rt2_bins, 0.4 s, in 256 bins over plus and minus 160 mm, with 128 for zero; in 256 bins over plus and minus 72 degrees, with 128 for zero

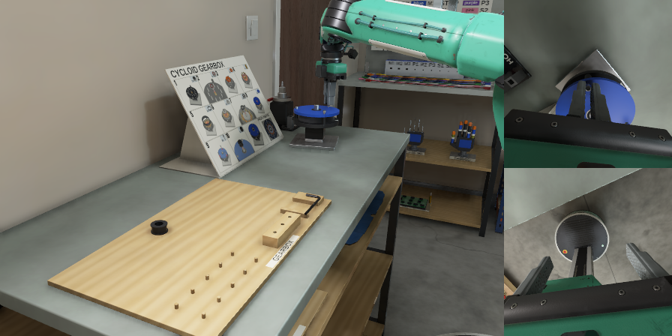R 347 -140 377, 0 1 -100, 0 -100 -1, 110. L 667 -136 130, 0 0 -100, -87 49 0, 9. Base. Camera -23 1126 403, 59 -74 -33, -78 -62 0

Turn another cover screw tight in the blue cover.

0 128 128 128 128 128 128 0 128 128 128 128 128 40 255 128 128 128
